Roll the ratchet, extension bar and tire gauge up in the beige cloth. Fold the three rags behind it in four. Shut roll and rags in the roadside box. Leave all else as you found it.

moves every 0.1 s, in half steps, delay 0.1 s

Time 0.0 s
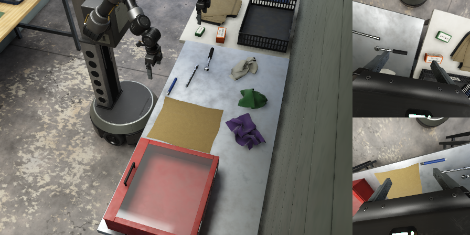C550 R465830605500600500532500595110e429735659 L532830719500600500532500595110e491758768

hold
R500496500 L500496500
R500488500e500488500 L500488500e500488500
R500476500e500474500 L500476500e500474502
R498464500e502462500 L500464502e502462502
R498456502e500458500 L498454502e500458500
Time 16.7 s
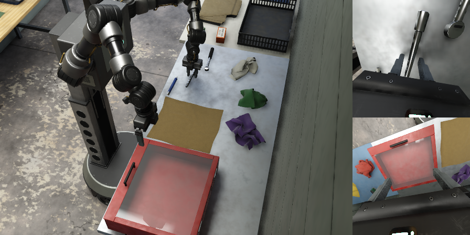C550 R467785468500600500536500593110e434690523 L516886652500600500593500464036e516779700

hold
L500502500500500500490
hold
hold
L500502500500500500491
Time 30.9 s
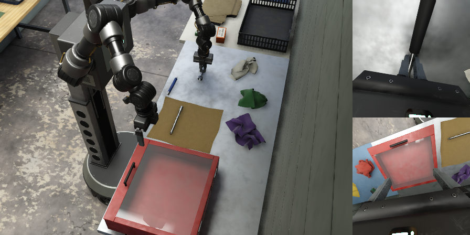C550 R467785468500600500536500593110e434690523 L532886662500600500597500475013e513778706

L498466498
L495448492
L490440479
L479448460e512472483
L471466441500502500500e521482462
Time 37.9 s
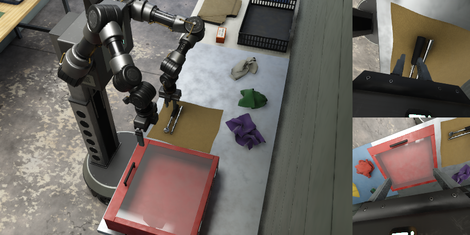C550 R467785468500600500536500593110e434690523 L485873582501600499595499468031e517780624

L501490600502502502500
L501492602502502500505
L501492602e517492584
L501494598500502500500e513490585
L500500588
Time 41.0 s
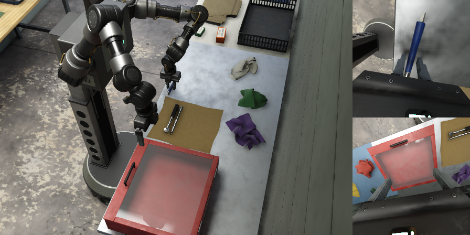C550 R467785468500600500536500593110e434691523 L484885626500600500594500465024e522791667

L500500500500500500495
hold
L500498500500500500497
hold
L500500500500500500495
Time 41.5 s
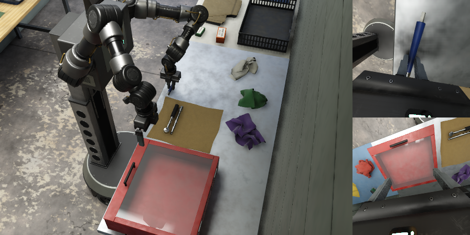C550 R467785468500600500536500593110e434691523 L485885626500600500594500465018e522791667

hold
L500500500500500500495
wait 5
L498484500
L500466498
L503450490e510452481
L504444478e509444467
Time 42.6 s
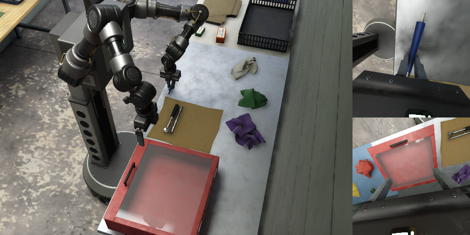C550 R467785468500600500536500593110e434691523 L485882626500600499594500465017e523788666

L505456448502498500500
L507474420
L509488402500498500500
L509492396
L507494396
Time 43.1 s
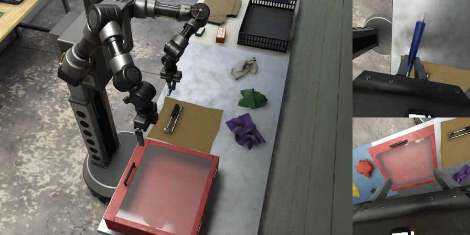C550 R467785468500600500536500593110e434690523 L486872611500600500594500466017e524779650

L507494400500498500500e484478412
L507496400e478466408
L507496400e473474413
L507496400498498500500e472490425
L507498402
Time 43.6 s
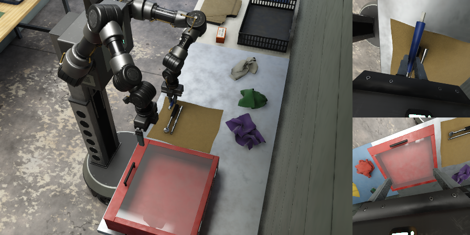C550 R467785468500600500536500593110e434690523 L488871584500600501595500467017e519774627

L507504420
L503510442500498498500
L499520464
L500528480
L501526490498500500500
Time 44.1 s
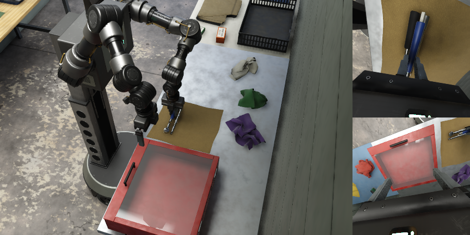C550 R467785468500600500536500593110e434691523 L489873565500600501595500469017e512776613

L500520496e498524502
L500510500
hold
hold
hold
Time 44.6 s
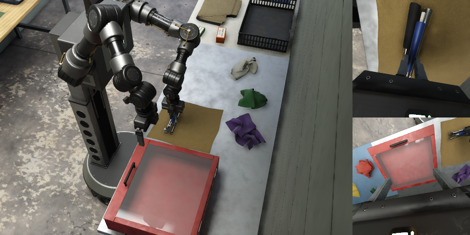C550 R467785468500600500536500593110e434690523 L489878563500600500595500469017e511780612

L500506500
L500512500
L500514500
L502512500
hold
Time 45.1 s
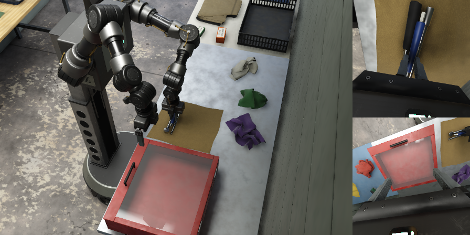C550 R467785468500600500536500593110e434690523 L489880563500600500595500469017e510782612

hold
hold
L498500500500500500490
hold
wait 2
L500498500500500500504
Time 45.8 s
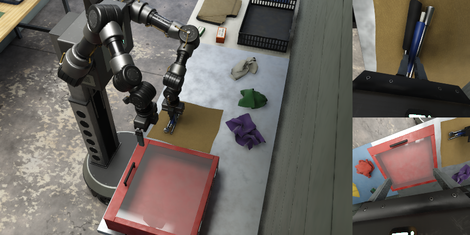C550 R467785468500600500536500593110e434690523 L489881563500600500595500469017e510783612

hold
L500500502500500500510
hold
hold
L500500500
hold
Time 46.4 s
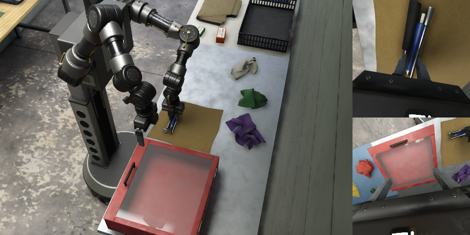C550 R467785468500600500536500593110e434690523 L489881563500600500595500469027e510783612

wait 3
L500484500
L500468504500500500504
L496458518
L491460535
L480474563
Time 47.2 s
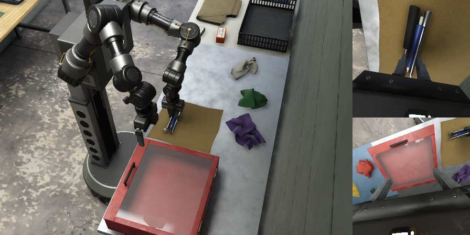C550 R467785468500600500536500593110e434690523 L488875565500600500595500469027e512779614

L472490586
L466500593
L464504589e520502546
L470518566
L481532538
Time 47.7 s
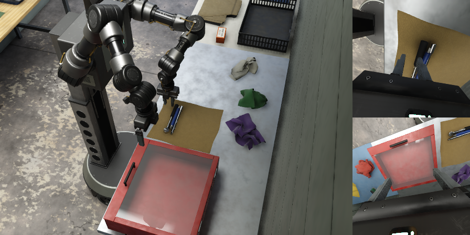C550 R467785468500600500536500593110e434690523 L481872585500600499595499469031e518778626

L488536517
L495530508
L498518502
L500506502
hold
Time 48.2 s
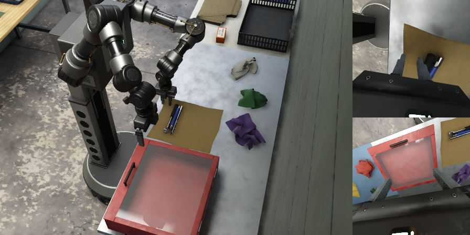C550 R467785468500600500536500593110e434691523 L479879591500600500595500469031e518784628

hold
R506502478494502497491
R516506453488502497474
R524508428480504496500
R528508410476506494468
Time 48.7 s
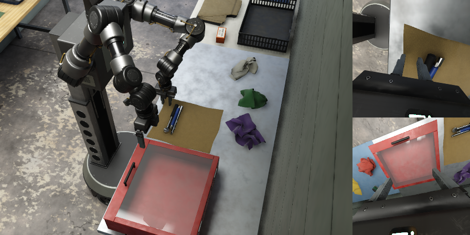C550 R468786464501600496537503593099e435692522 L479879591500600500595500469031e518784628

R529508404475506492500
R527504400473506492480
R525500402471506491500
R523498402469506491500
R521496401468504493500
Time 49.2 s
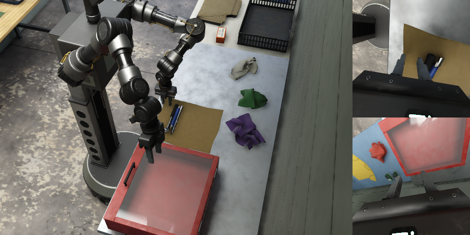C550 R475787439506596474543522588050e443699515 L479879591500600500595500469031e518784628

R519492401468502495500
R517490401466502497500
R515486403466502497500
R512484411468502495500
R509482420472502496500
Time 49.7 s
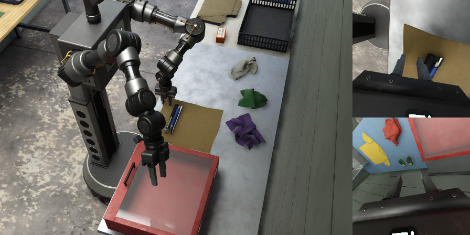C550 R480786413508585448546543577050e450709508 L479879591500600500595500469031e518784628

R505486438478502496500
R504488456484502499500
R502492476490500499500
hold
hold
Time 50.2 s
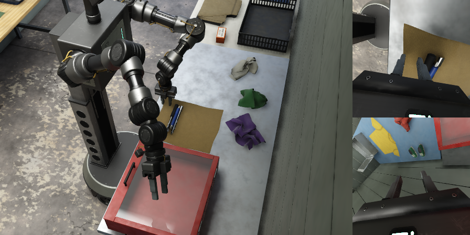C550 R481783398509575434548555569050e452715504 L479879591500600500595500469031e518784628

hold
hold
R499496484494498503497
R501490466487496507492
R502484450479492510500
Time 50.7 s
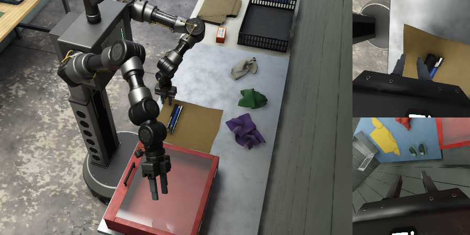C550 R481782397509573432547557568050e453716503 L479879591500600500595500469031e518784628

R503480440475490512489
R502476436473490514500
R501474438471490513495
R503472442471490513500
R503470448471490513497
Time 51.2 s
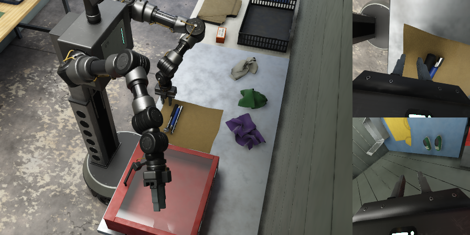C550 R481777382508558419534575557033e456725499 L479879591500600500595500469031e518784628

R504470452471490515500
R502472456473490516500
R502472460472492518500
R499472462472494518500
R501470464472494518500
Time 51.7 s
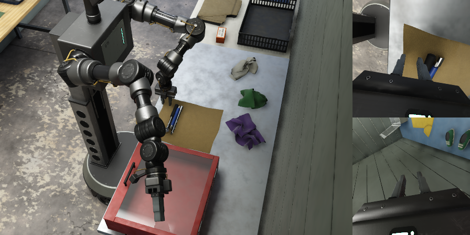C550 R482769370508537408518591538030e459734495 L479879591500600500595500469031e518784628

R501468466474494518500
R503468470474494520500
R502468472474494520500
R502468476474494518500
R502472480477494514500
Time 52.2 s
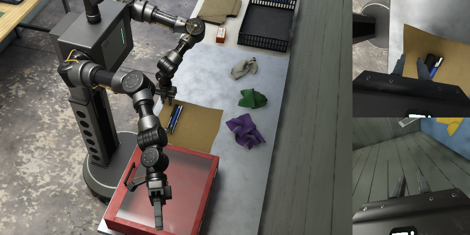C550 R483761361509516402499599516030e460744490 L479879591500600500595500469031e518784628

R503478486481496512500
R501482490487498509500
R500490496
R498494500496500502500
R498498502498500500500
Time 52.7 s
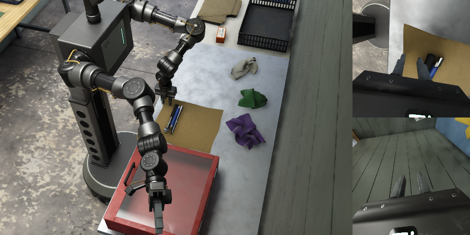C550 R483756357511504401489599502030e460750487 L479879591500600500595500469031e518784628

hold
R500498500
R490482495494500503500
R467436489481502512500e491482491
R431378484464506525500e479460486
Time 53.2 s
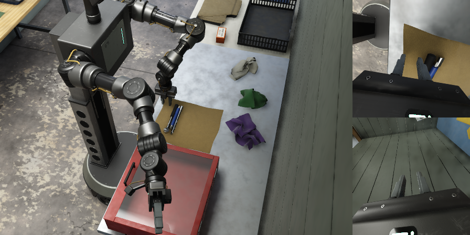C550 R482754357511501401488599500030e460750487 L479879591500600500595500469031e518784628

R397324487449512538500e472452481
R366292498439522549500e464448477
R348284519435532557500e458442476
R348304537436540561500e454444476
R363336548445546557500e458452480 L500500500
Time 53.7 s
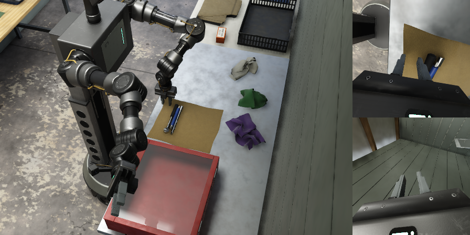C550 R455710356504461408451580464030e452737483 L479879591500600500595500469031e518784628

R393382547458542544500e465466483
R433424534473528530500e477480488
R468466517487514515500e489492493
hold
hold
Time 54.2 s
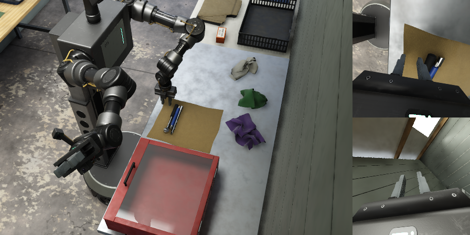C550 R431683365498434425418543464030e444728480 L478879591500600500595500469031e518784628

hold
hold
hold
R494500499500502502500
R488500497500506504500
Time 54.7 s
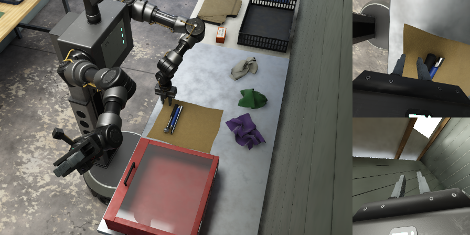C550 R431683365498434425417543464030e444729479 L479879591500600500595500469031e518784628

R480498494501510506500
R473498492501514510500
R464498493501516512500e495516486
R459496492501520514500e495522484
R453494492500524518500e492520481
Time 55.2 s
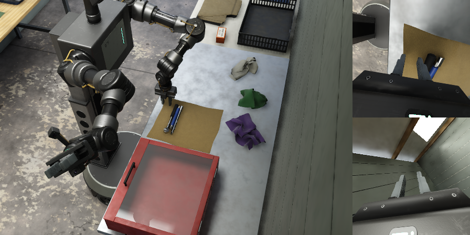C550 R425683364496434425411537472030e443730477 L479880591500600500595500469031e518784628

R449492491500528520500e488520477
R444488493500530522500e488524477
R440482497500534524500e486526475
R438480503502538528500e486528475
R437474507501540530500e484530473
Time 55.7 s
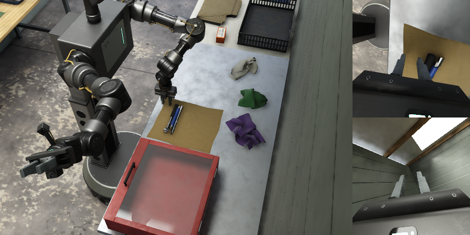C550 R411680362489433427402519497030e440736471 L479879591500600500595500469031e518784628

R439468513499544532500e481534470
R442462517497548536500e477534470
R450458524497550538500e475536470
R459450531496550540500e474536472
R471446538494554542500e472540471
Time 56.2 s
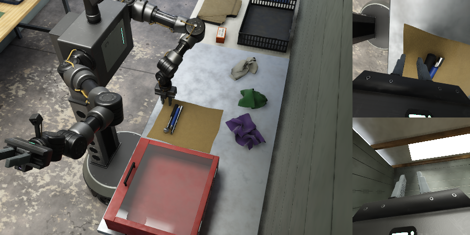C550 R396671365482428433408489537030e435745464 L479879591500600500595500469031e518784628

R484442545492556541500e470538471
R499440552490558543500e466542471
R519440556490560545500e464544473
R539444560488562547500e464542475
R561450564484562549500e462538475
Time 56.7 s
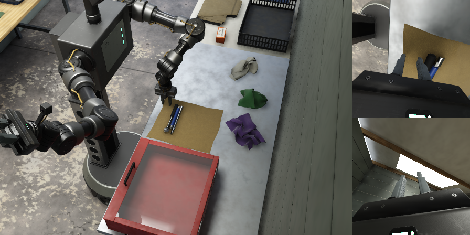C550 R393656377481417448449463577030e426755456 L479879591500600500595500469031e518784628

R581458565480560550500e458538476
R603472565477560552500e454542478
R621488563473560552500e450538478
R639510560469560554500e451538482
R652534558467558553500e453538484
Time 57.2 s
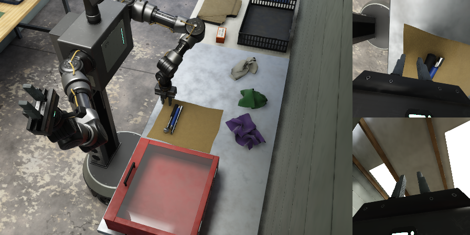C550 R416647393500405470516470594030e416765451 L479879591500600500595500469031e518784628

R660560552465554553500e449534483
R663586544461548553500e443530485
R661614540457544554500e443526487
R659644542453540556500e441524489
R653668562447526558500e443520491
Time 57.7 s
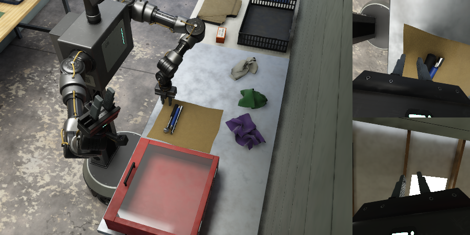C550 R458665406538408493562520576030e402775447 L479880591500600500595500469031e518784628

R650698618436502563500e442518493
R632714714426460570500e444506495
R581702792433420572500
R514670816451402572500
R474658813467398577500
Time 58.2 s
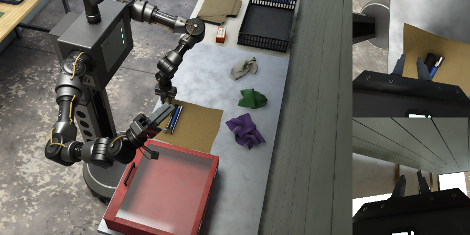C550 R493716447574452548523584549030e388778445 L479879590500600500595500469031e518784628

R464664796476406592500
R477664765479428603500e585474510
R493650720477454598500e599464517
R498638683472474588500e605458519
R492630654465488579500e602450527
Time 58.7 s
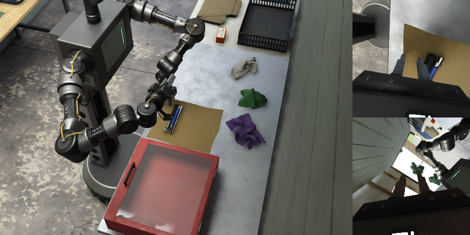C550 R490758519534512593429568517030e402774447 L479879591500600500595500469031e518784628

R481624627458498569500e594446532
R471620600453502560500e589442538
R466620571449506552500e579438539
R462612545448510544500e569436542
R460606521447512535500e560438543
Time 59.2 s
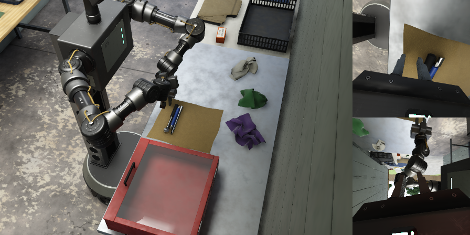C550 R485792550510557581401516500030e425761455 L479879591500600500595500469031e518784628

R458598500447514529500e552440545
R461584483448516522500e544442544
R467570469450516516500e538444544
R469560459453514512500e534448543
R474550454457514508500e527450540
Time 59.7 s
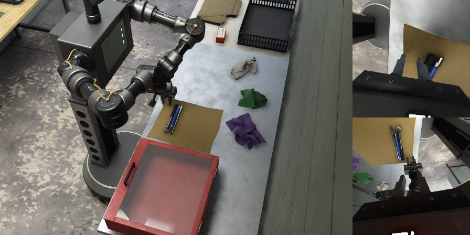C550 R475816549500589546401493512030e438746466 L479879591500600500595500469031e518784628

R478538452459512504500e523454536
R482528452466512503500e517458534
R486520455470510501500e515464531
R488514457474508500500e512472527
R491510463478506498500e508476523
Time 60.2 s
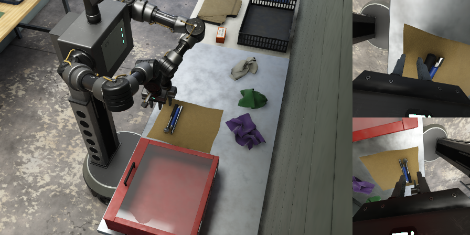C550 R469826537499599515404495526030e444735475 L479879591500600500595500469031e518784628

R494506471482506498500
R496504480488504499500
R497502488492502499500
hold
hold
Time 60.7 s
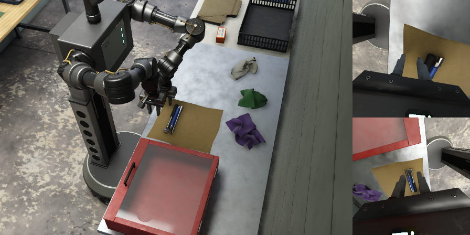C550 R467828530500600500405500531030e445731479 L479879591500600500595500469031e518784628

hold
R499518514
R496538526
R495558538
R496570544e555550539
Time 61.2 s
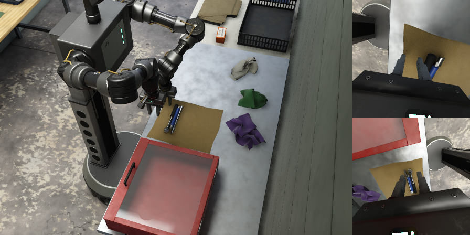C550 R467832532500600500405500531030e449734481 L479879591500600500595500469031e518784628

R496576548e556556545
R494578548e554564547
R494580546e548572544
R495578540e540574542
R497576532e530574529
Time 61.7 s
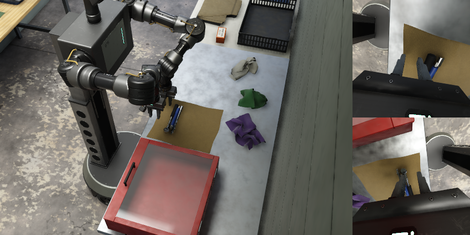C550 R466852544500600500405500530030e463750492 L479879591500600500595500469031e518784628

R498570524e522566526
R498564518e515556517
R499558514e511550517
R497556512
R499550512
